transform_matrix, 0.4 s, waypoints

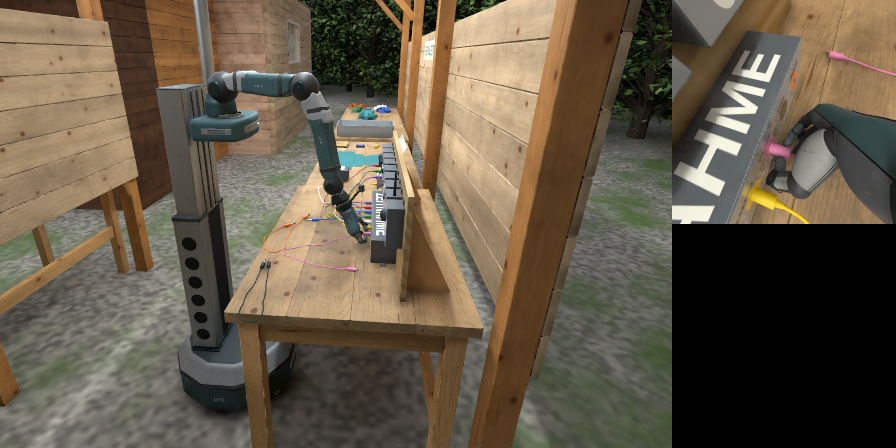R 622 -133 873, 58 45 -68, -1 -83 -56, 10, tips 18 29 107, 17 65 108, 7 43 72. Base. Camera 622 -1512 1509, -8 92 -39, 100 9 1
matrix: 0.815 -0.006 0.580 0.622 -0.329 -0.828 0.454 -0.133 0.477 -0.561 -0.677 0.873; gripper: 0.010; thumb: 0.018 0.029 0.107; index: 0.017 0.065 0.108; middle: 0.007 0.043 0.072
base: 0.000 0.000 0.000

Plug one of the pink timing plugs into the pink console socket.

matrix: 0.815 -0.006 0.579 0.620 -0.329 -0.828 0.454 -0.133 0.477 -0.561 -0.676 0.874; thumb: 0.017 0.030 0.107; index: 0.017 0.064 0.108; middle: 0.006 0.044 0.076
